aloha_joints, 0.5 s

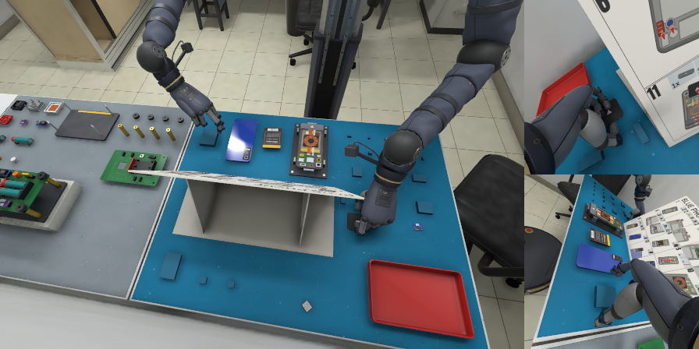R joints -14 48 -3 100 83 -66 -74, 353 -331 63, 0 1 -100, 29 96 1, 94, tips 15 -8 124, 24 101 126, 6 102 125, -10 40 66, -21 39 60. L joints 13 23 -37 85 7 -50 46, 527 154 -1, 0 -14 -99, -100 -6 0, 18, tips 17 -23 107, 17 -69 107, 6 -44 74, -10 -40 66, -22 -39 59. Torso joints 843. Base. Camera 804 9 649, -46 -18 -87, -27 96 -5
[0.228, 0.397, -0.639, 1.487, 0.123, -0.870, 0.798, 0.19, 0.017, -0.023, 0.107, 0.017, -0.069, 0.107, 0.006, -0.044, 0.074, -0.010, -0.040, 0.066, -0.022, -0.039, 0.059, -0.249, 0.846, -0.052, 1.739, 1.444, -1.157, -1.300, 0.98, 0.015, -0.008, 0.124, 0.024, 0.101, 0.126, 0.006, 0.102, 0.125, -0.010, 0.040, 0.066, -0.021, 0.039, 0.060, 0.843, 0.000, 0.000, 0.000]

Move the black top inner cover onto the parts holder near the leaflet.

[0.227, 0.406, -0.635, 1.519, 0.131, -0.899, 0.796, 0.20, 0.017, -0.023, 0.107, 0.017, -0.072, 0.108, 0.006, -0.044, 0.075, -0.010, -0.040, 0.066, -0.021, -0.039, 0.060, -0.250, 0.847, -0.051, 1.740, 1.444, -1.156, -1.300, 0.99, 0.015, -0.009, 0.124, 0.024, 0.101, 0.126, 0.006, 0.102, 0.125, -0.010, 0.041, 0.066, -0.021, 0.039, 0.060, 0.843, 0.000, 0.000, -0.001]
